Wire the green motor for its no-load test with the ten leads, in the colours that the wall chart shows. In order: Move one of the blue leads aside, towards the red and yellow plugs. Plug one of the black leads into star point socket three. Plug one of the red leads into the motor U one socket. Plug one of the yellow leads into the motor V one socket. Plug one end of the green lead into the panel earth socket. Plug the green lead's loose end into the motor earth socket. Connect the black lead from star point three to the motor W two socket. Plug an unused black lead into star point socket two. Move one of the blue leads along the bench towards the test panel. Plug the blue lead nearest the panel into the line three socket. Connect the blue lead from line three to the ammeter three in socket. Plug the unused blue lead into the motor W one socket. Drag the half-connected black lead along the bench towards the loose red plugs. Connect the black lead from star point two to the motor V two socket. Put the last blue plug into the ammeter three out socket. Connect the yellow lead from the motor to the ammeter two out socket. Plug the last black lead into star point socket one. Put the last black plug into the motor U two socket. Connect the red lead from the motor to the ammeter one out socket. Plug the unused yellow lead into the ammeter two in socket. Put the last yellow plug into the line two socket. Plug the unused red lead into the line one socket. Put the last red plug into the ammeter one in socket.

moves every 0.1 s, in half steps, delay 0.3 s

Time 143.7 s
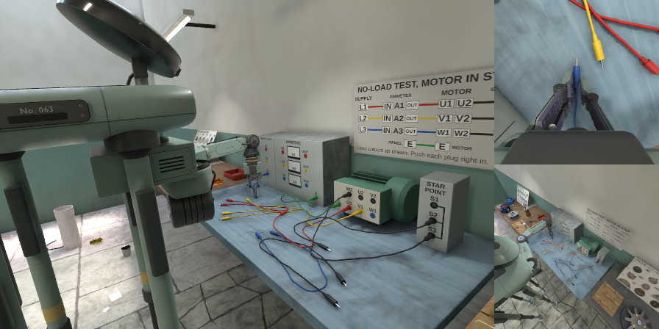C513 R495603546501599484400500496011e425548499

R502492500498490500500
R504480499498480500500
R509466496500470500500
R511458495500464500500
R512460497500464500500e501472496
R510466498500470500500
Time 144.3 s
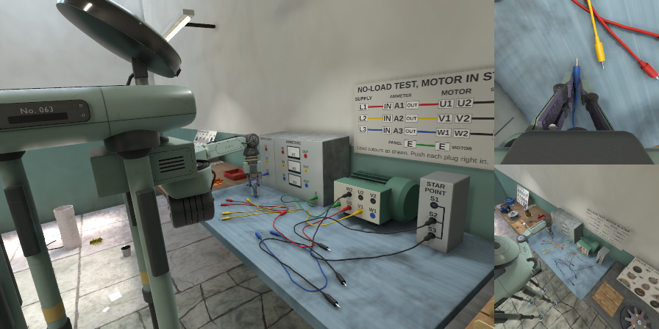C513 R495601546502599483401500489011e425547499

R506474499500478500500
R504482499500484500500
R502492500
hold
hold
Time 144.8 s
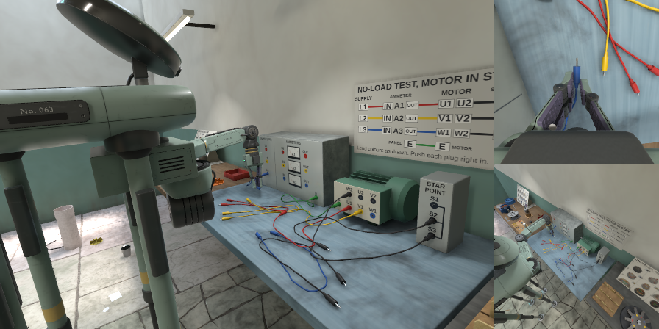C513 R498591545507599485408500461011e424542497

hold
R504498499500488500500
R508494498500476500500
R511490495500462500500
R515488494500452500500e492484494
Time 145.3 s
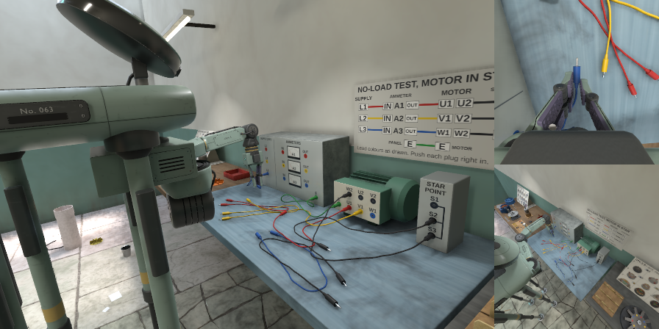C513 R498590545507599485410500457011e424541497

R517488494500446500500e492480492
R517488494500442498500e490482492
R519486493500442498500e492480492
R519484493500442500500e496478493
R518486491498442500500e498476492
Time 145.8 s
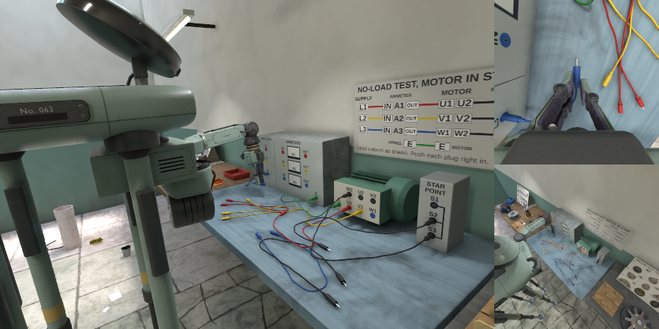C513 R502587543512599489435500424011e423538496

R518486491500440500500e498474490
R517488494500442500500e500474490
R519486493500442498500e501486496
R519486493500442498500e502500501
R519486493500440500500e506494501
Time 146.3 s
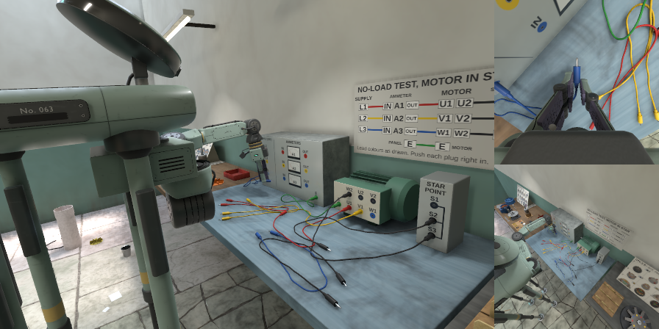C513 R507583541516599498486500401011e422532494

R519488493500446500500e509500504
R519492495500452500500e514504507
R524506504500462500500
R530518511500476500500
R528524512500488500500
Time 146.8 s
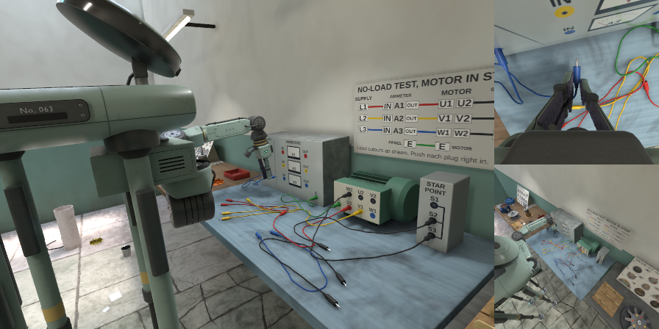C513 R512580539516599506538500408011e423530494

R521524511
R510512508
R502504501
hold
hold
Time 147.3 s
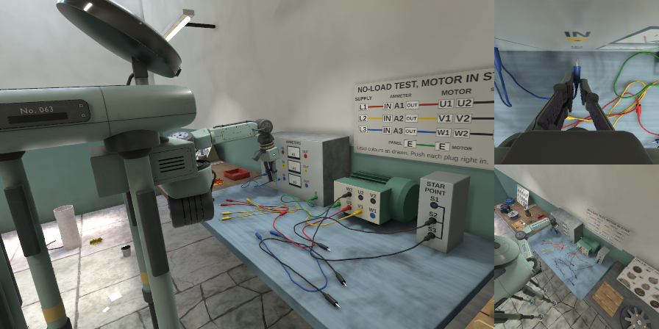C513 R519585542514599508552500415011e429532496

hold
R505502503500498500500
R509504504
R510504506
R510502506
R512500505
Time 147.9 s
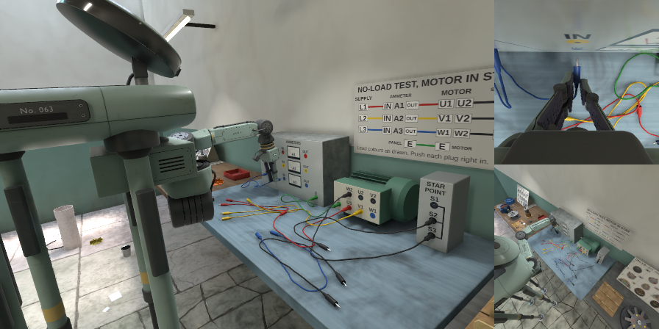C513 R519585542514599509553500415011e430532497

R512500507
R515500511
R519500510
R519500512e521496503
R519500512
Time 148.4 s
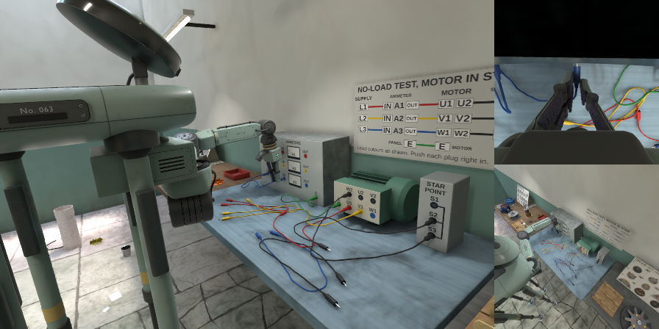C513 R522586544514599509553500415011e433533498

hold
hold
R504500501
R498500499
R497500497501500498500
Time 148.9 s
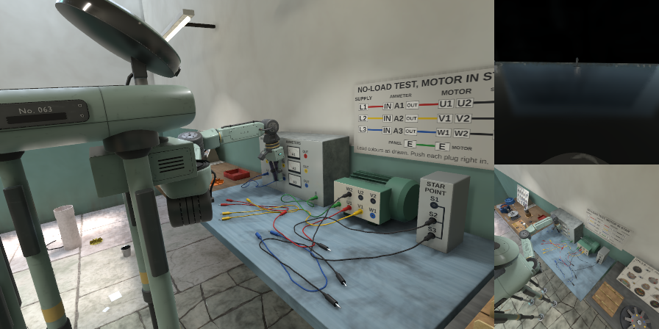C513 R525585546513599508553500415011e438533498

hold
hold
R498500499498500500515
hold
hold
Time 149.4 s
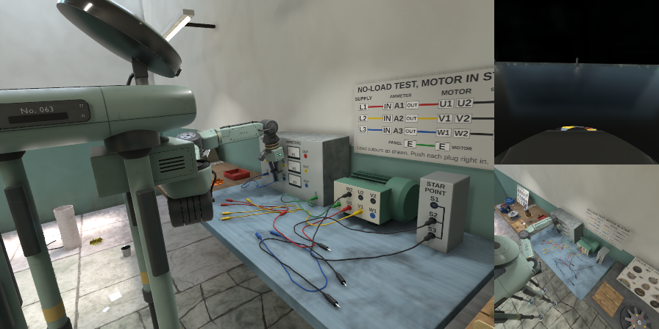C513 R525586545514599509554500416011e436533498

hold
hold
hold
R495490495
R485474489
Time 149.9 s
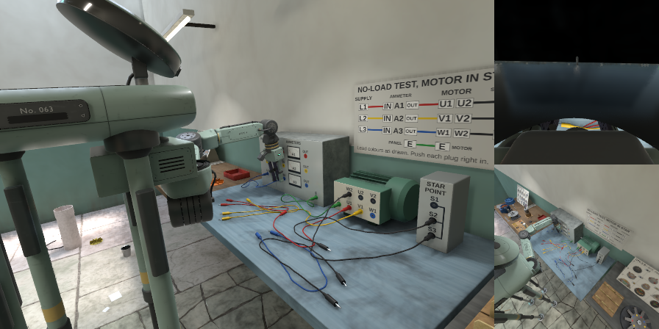C513 R524586545514599508554499416026e436533498

R476460477500494500500
R472456462500484500500e466480486
R478464446500472502500e468488487
R491480436499458502500e480500495
R501494430497448503500e491502498
R505500427496442501500e497488495
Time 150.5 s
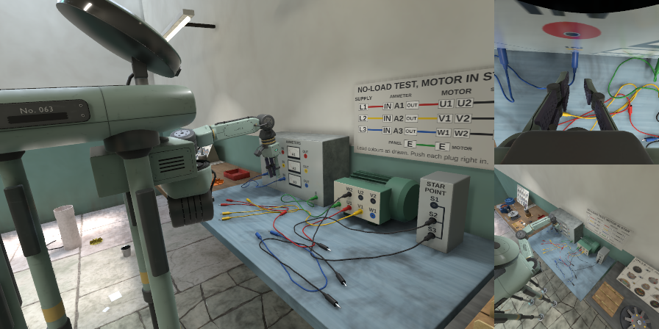C513 R521579541514599509556500417026e430530496

R505502427498444500500e503492497
R507502426498442500500e509500502
R507502426496442501500
R505502429496444501500
R505500427496444501500e517498504
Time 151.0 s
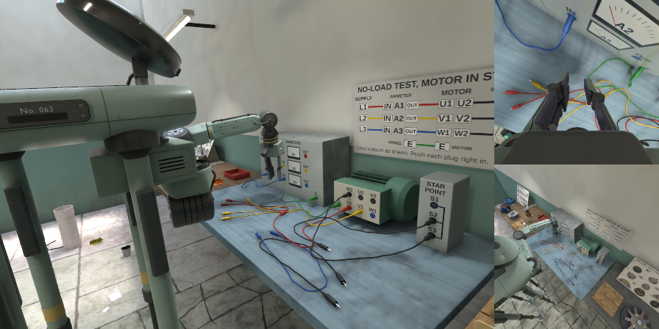C513 R519575523508599513586500449026e427528494

R505500427496444501500e520502507
R505502429496444501500e520484499
R505502427496442501500e521476495
R505500429498444499500e524500504
R504500433498448499500e522502505
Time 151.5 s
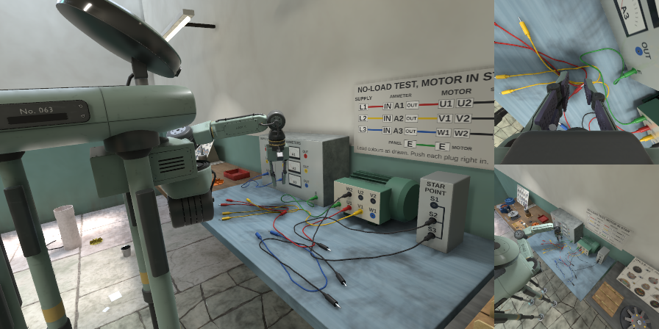C513 R520576501499599513600500506026e431526495

R503502437498452499500
R504500448498458499500
R503500460498468500500
R502500475498480500500
R502500485498488499500
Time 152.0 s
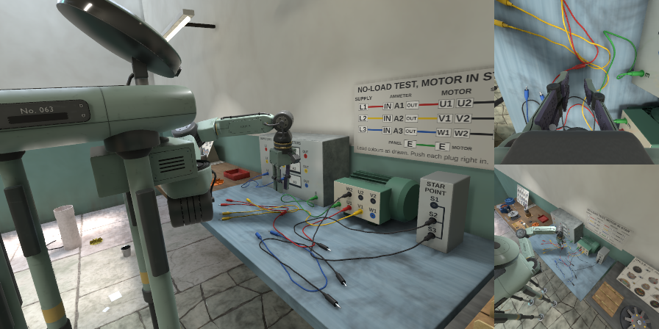C513 R521576483494599510585500553026e437522494

R501500494
hold
hold
hold
B496498500
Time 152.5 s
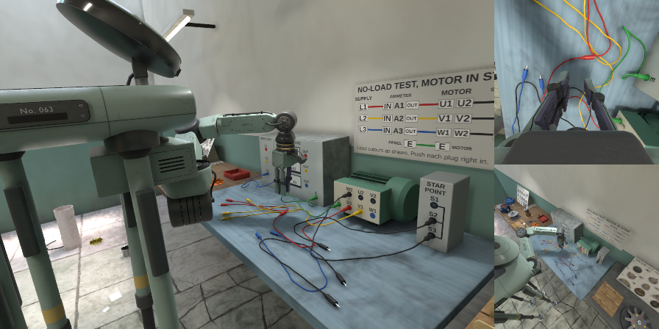C513 R522576476493599508574500568026e438520493

B486492500
B472484500
B461477500
B455474499
B458476499
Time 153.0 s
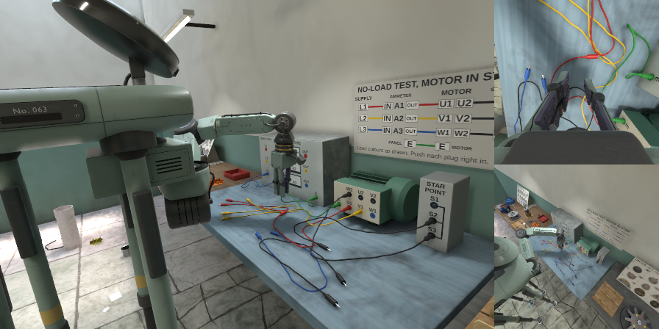C513 R520577473493600507574500568026e437520491

B466481500
B479488500
hold
hold
hold
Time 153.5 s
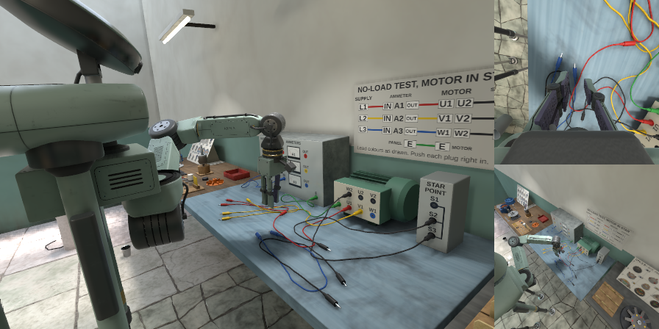C513 R508576450493599508574500568026e425520469

hold
hold
hold
R503520497
R506538492
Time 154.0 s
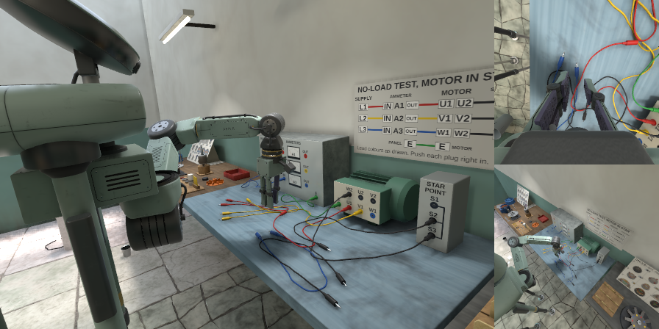C513 R508576450493600507574500567026e424520468

R505548495
R500548500
R495538505
R493526506
R497514505
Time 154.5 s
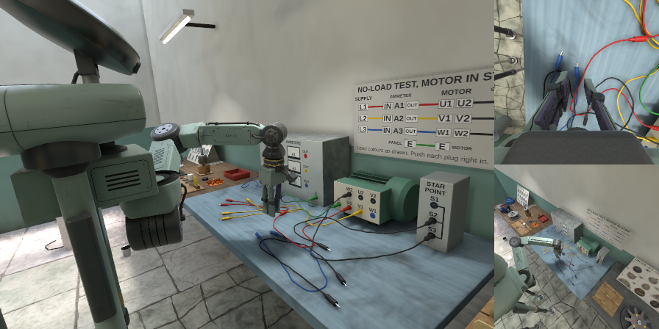C513 R509584449493599507574500568026e426522469

hold
hold
hold
R493518506500500500495
R489536513500498502500e490510502
R487544515e488512503
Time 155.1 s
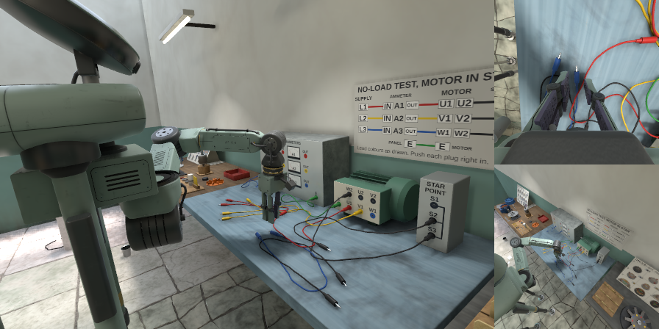C513 R508589450493600507574500567026e425525470

R489542513
R492534508
R497526503
R503520497502498500500
R510512489
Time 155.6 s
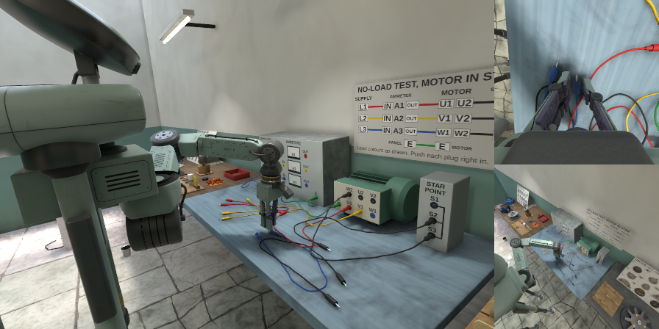C513 R505598453492599507573501568021e423529471

R513506485500500500500
R517502484
R519500483
R516500482
R515502484
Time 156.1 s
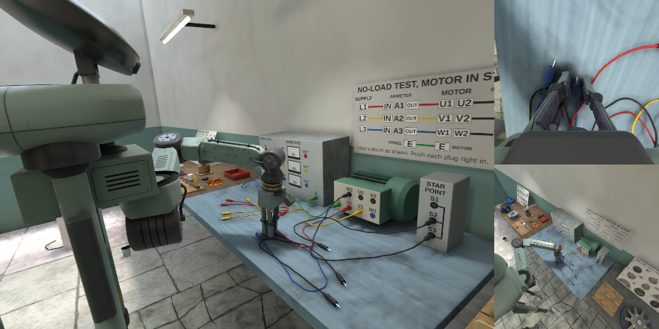C513 R507603452492599508573500569021e425531472

R511504487
R506504492
hold
R503504497500500498479
hold
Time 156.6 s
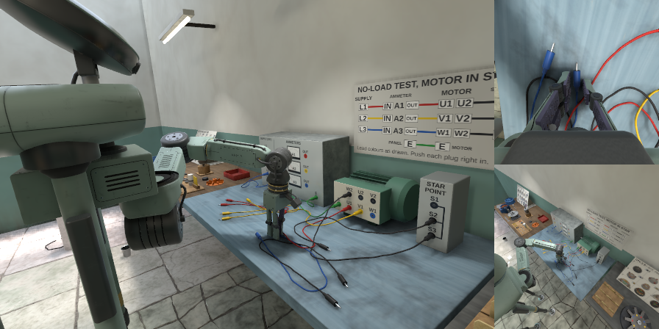C513 R511603448492599508573500569021e431530473

hold
hold
hold
hold
hold
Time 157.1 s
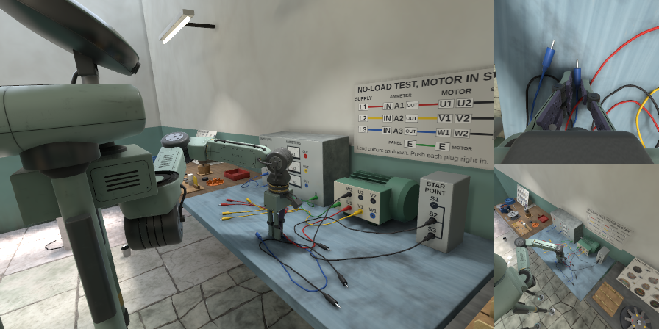C513 R511603447493599508573500568012e431531473

hold
hold
hold
R507486496500512500500
R516468488500522500500e513482495
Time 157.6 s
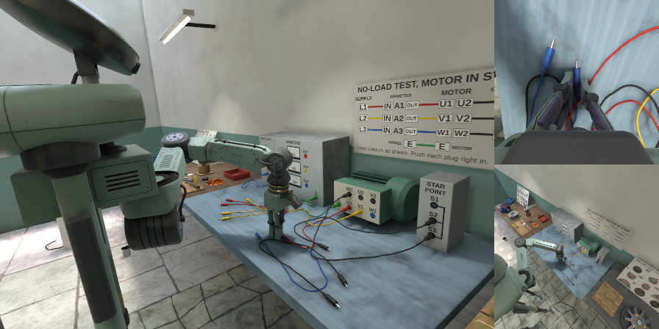C513 R511603447493599507573500569011e431531473

R520454481500530500500
R520448479500534500500
R517458484500528500500
R512474489500518502500
R505488495
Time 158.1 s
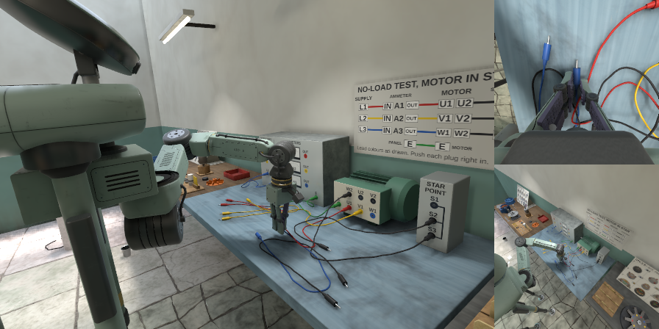C513 R514595444494599509584500555011e434528472

R501496498500502500500
hold
hold
R507498494500510500500
R514494488500522500500
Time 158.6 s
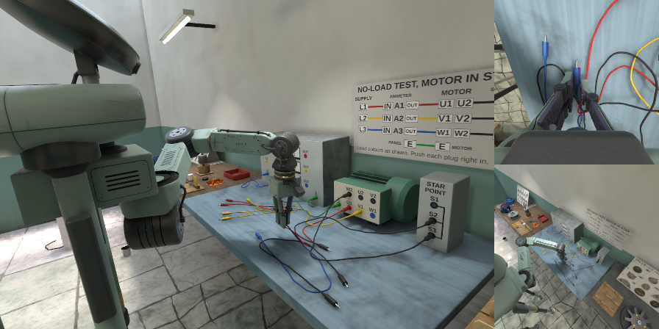C513 R516590442495599510589500545011e436526471

R522490480500534500500
R528490472500544500500
R536488471500552500500e539502499
R543486473500554500500
R550486475500556498500
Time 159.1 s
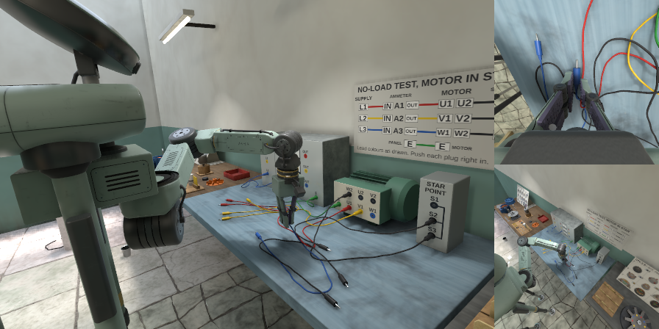C513 R520589439497599510596500526011e439527472

R557488480500554498500
R562486485500554500500
R569486489500556500500e559508490
R575488494502554500500e559506488
R584488498501556498500e564512484
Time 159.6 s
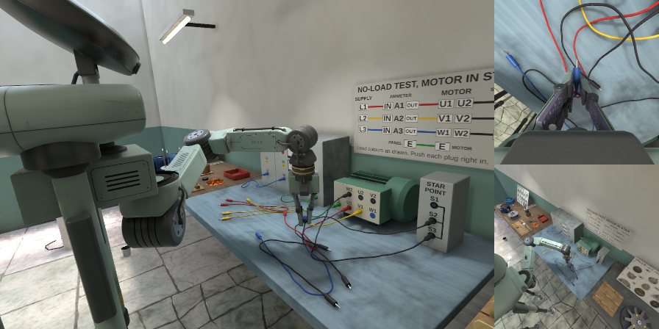C513 R531586433502599510598500481011e452530471

R592494504500554498500e566518482
R599500509500552498500e569520479
R594508512501546498500e565520478
R578514514501536498500e552518479
R560520516501522498500
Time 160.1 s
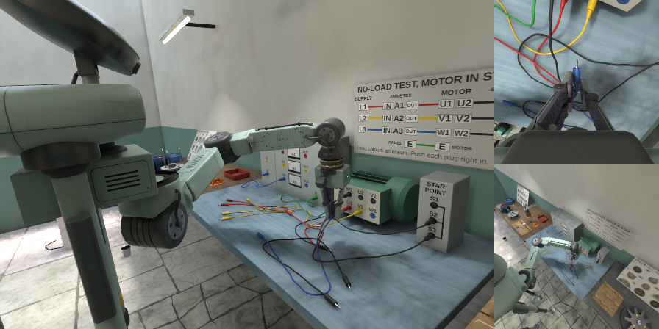C513 R556582432507600507572500430011e470533468

R546526518501512498500
R532526515
R521520511500502498500
R510510506
hold
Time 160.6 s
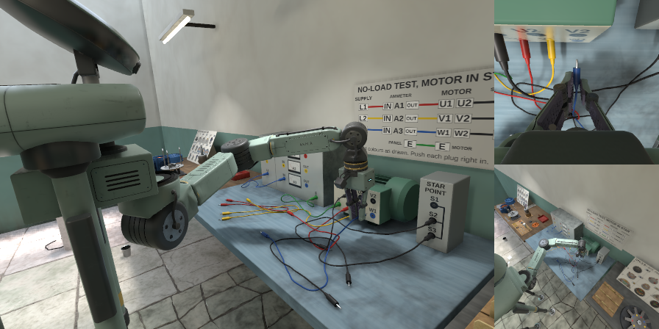C513 R573587435509599506553501415011e483539462

hold
hold
hold
hold
R505504505
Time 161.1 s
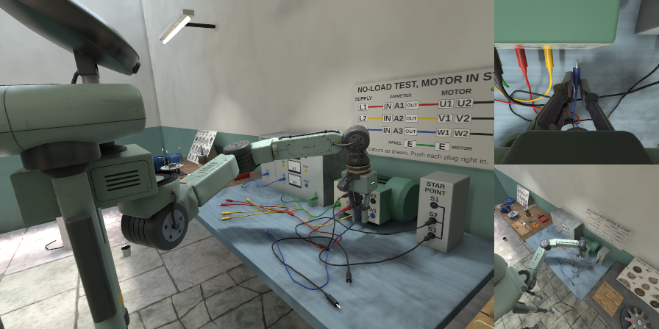C513 R575590436510599506552500415011e485541462

R510508508500500502500
R512506507
R512502505
R510500508
R513502509
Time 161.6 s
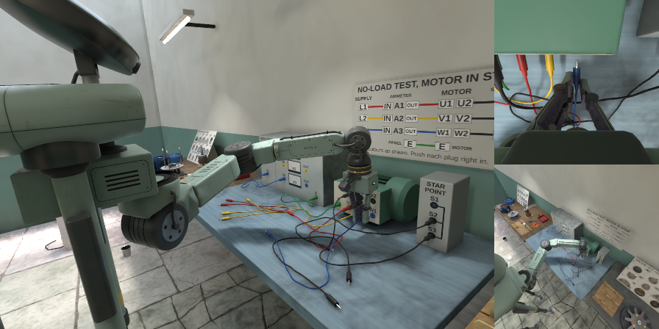C513 R576590437509599506552500415011e486541461

R515502511
R517500510
R519500512
R519502512
R515502509
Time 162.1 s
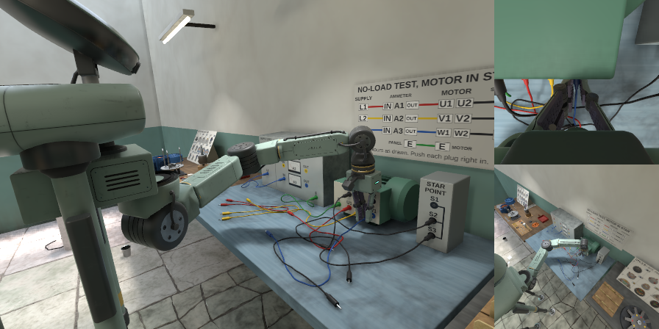C513 R580591439508599506552501415011e488542460

hold
hold
R502502501e493492504
R498502499
R495502497
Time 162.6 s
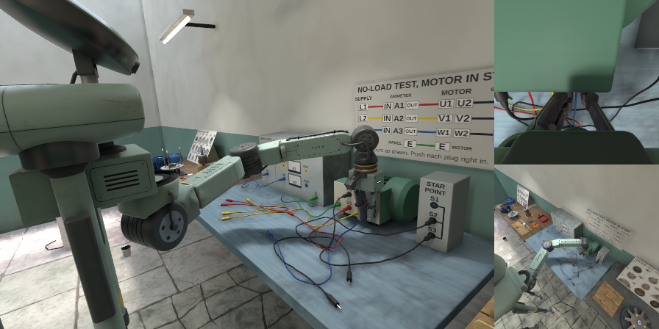C513 R582591440507600505552501415011e490542458

R498500499
R498500499
hold
hold
R498500499498500500515
hold
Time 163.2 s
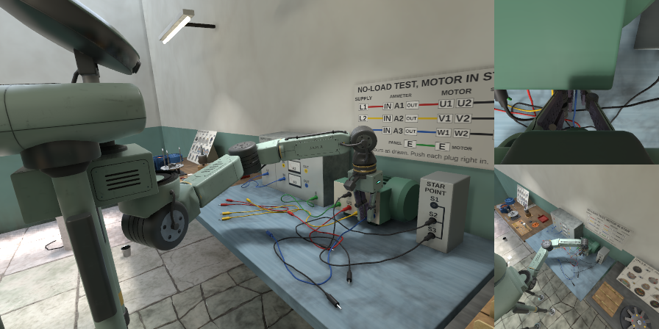C513 R581591440509599506552501415011e489541459

R498500499
hold
hold
hold
R495492497
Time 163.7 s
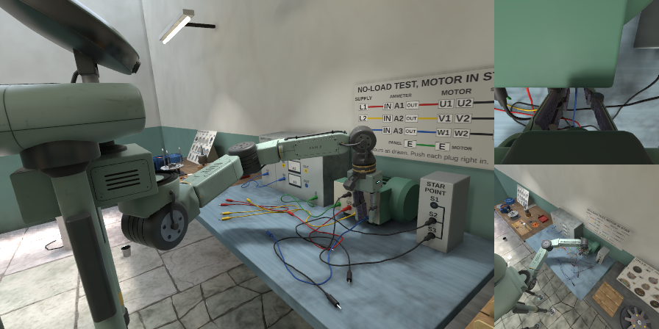C513 R581591440509599505552500415025e489542459

R485476491
R471460484500506500500
R459452477500514500500
R453462476500526500500e466478514
R454482480500540502500e465488517
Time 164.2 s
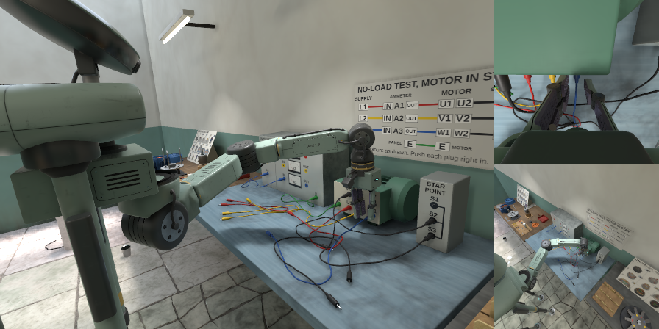C513 R579588439509599505552500415026e488541460

R454494482500550502500
R455500484498554500500
R455502484498556500500
R455500484499556502500e469512518
R457500484500554502500e471510515
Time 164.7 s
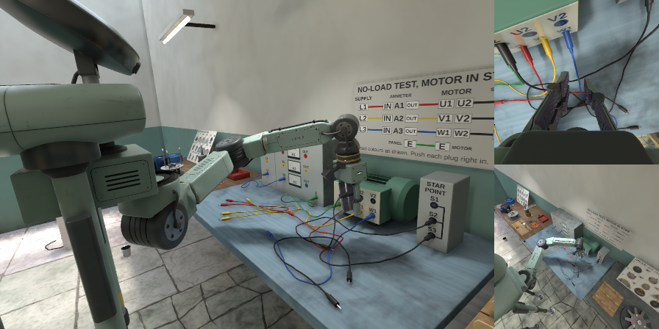C513 R567581433511599503520501402026e479537464

R455502484500554502500e473514515
R457502484499554502500e473518515
R457500484498554500500e474514512
R457500486500552500500
R462500487500548500500
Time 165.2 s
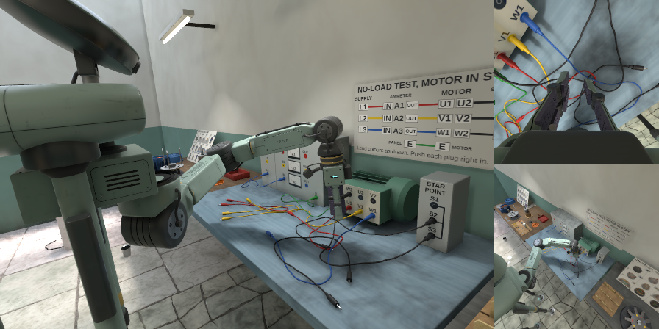C513 R555581429510599498474501404026e470541470

R472508486500540502500
R482518486500530502500
R493524487499518502500
R502524489
R504518493
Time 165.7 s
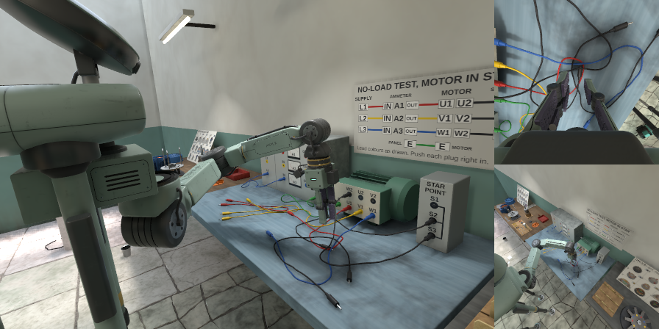C513 R545582425508599494433501426026e465546473

R503510497
hold
hold
hold
hold
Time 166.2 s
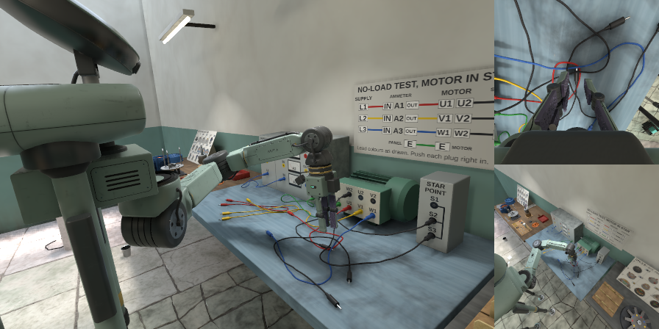C513 R545587423507599492427500431026e466549473

hold
R500498502
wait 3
R489504515502508500492
R475506533502518501500e469502510
R460508549505530503500e450496514
R453508559505536503500e435482514
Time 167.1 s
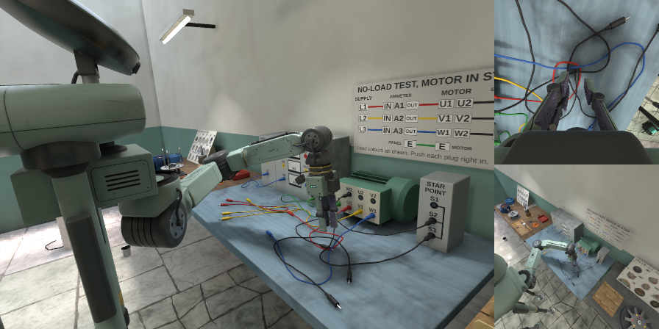C513 R545587423507599492427500431026e466549473

R454508557505534503500e439486511
R460506549505528503500e452498508
R472506536505522503500e466494504
R481504523503514503500e476488502
R490502511e489486498
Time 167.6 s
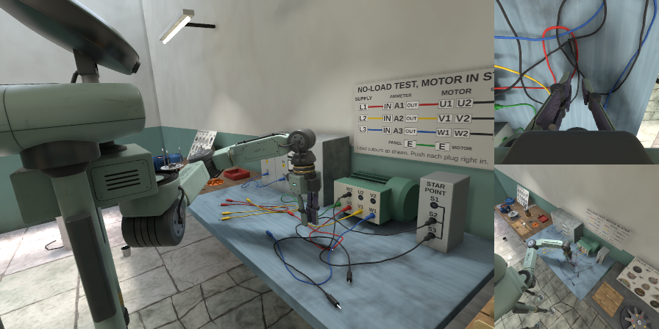C513 R533589437503600495411501455018e452548476

R497500505500502500500
hold
hold
hold
R499516506500502500500
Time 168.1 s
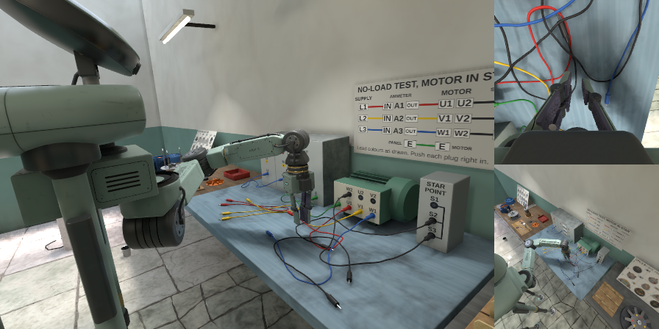C513 R530590442501600497407500463018e447546476

R497532513
R494542516500504500500
R494542518
R497536513500502500500
R498528507
R498522500
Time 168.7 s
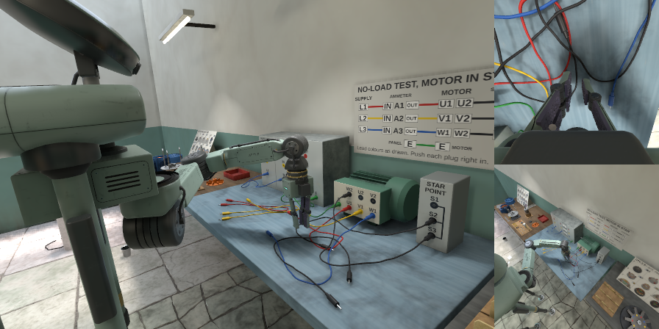C513 R529595444501600497406500465018e445550477

R500518500e498502500
R500510500
hold
hold
R500502500500500500482
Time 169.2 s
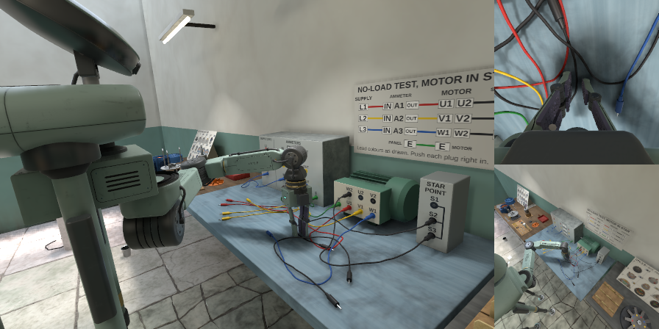C513 R529603446501600496406500466018e443554477

hold
hold
hold
hold
hold
